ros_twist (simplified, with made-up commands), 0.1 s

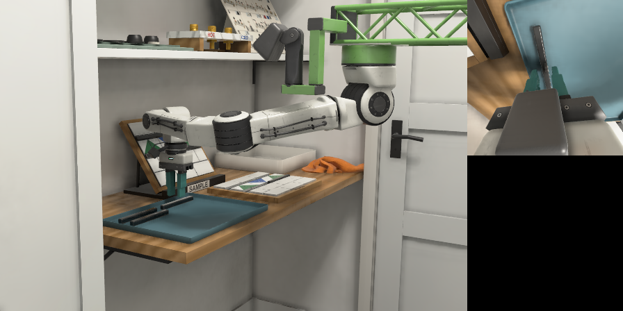R 867 157 45, 0 0 -100, -100 -8 0, 28. Base. Camera -282 1457 438, 58 -80 -16, -81 -58 1

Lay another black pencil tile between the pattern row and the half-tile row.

twist: {linear: {x: 0.008, y: -0.004, z: -0.050}, angular: {x: 0.00, y: 0.00, z: 0.00}}
gripper: {position: 0.028}
cmd_vel: {linear: {x: 0.000, y: 0.000}, angular: {z: 0.00}}
